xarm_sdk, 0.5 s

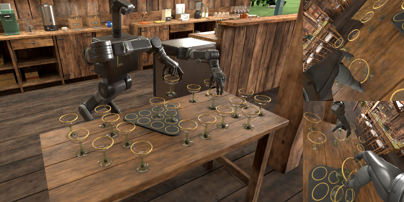R 480 2 980, 0 0 -100, 89 45 0, 79, tips 16 2 125, 23 98 126, 7 95 125, -10 42 56, -22 41 51. L 645 245 871, 0 0 -100, -82 57 0, 96, tips 15 13 123, 23 -104 125, 6 -106 126, -10 -40 66, -21 -39 60. Base. Camera 1185 -998 1423, -59 68 -43, 76 64 -2
right.set_servo_cartesian([479.9, 2.5, 980.2, 180.0, -0.2, 116.6])
right.set_gripper_position(701)
right.move_thumb(15.8, 2.3, 124.6)
right.move_index(23.3, 97.8, 126.1)
right.move_middle(6.6, 95.1, 125.5)
right.move_ring(-10.5, 41.9, 56.2)
right.move_little(-22.0, 41.5, 51.1)
left.set_servo_cartesian([645.1, 245.4, 870.9, -179.8, -0.1, -124.5])
left.set_gripper_position(850)
left.move_thumb(15.0, 12.7, 122.8)
left.move_index(23.5, -104.1, 124.9)
left.move_middle(5.9, -106.5, 125.8)
left.move_ring(-9.9, -39.9, 66.1)
left.move_little(-21.1, -38.7, 60.0)
base.move(0.0, 0.0, 0.0)

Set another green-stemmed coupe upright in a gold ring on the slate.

right.set_servo_cartesian([480.6, 0.2, 967.7, 179.6, 0.7, 116.6])
right.set_gripper_position(573)
right.move_thumb(18.2, 44.5, 118.9)
right.move_index(22.6, 75.6, 128.0)
right.move_middle(6.2, 72.5, 122.7)
right.move_ring(-10.7, 42.2, 56.1)
right.move_little(-21.3, 40.7, 51.8)
left.set_servo_cartesian([644.1, 242.7, 859.1, -179.9, 0.0, -124.5])
left.move_thumb(15.1, 12.8, 123.0)
left.move_index(23.6, -105.9, 124.6)
left.move_middle(5.9, -106.7, 125.8)
left.move_ring(-9.9, -39.9, 65.9)
left.move_little(-20.9, -38.6, 60.0)
